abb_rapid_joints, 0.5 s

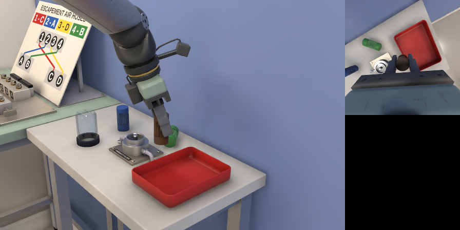R joints 33 32 51 100 -45 51 -121, 606 13 102, 28 -12 -95, -38 -92 0, 31. Torso joints 415. Camera 130 -588 444, 59 71 -38, 77 -64 0
MoveAbsJ [33.5,31.6,51.0,100.3,-44.9,51.0,-120.7], vmax, fine, tool0;
g_MoveTo 30.6;
Set_torso [414.9];

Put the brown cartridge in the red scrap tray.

MoveAbsJ [33.6,32.4,45.1,101.4,-47.1,48.8,-112.7], vmax, fine, tool0;
g_MoveTo 0.4;
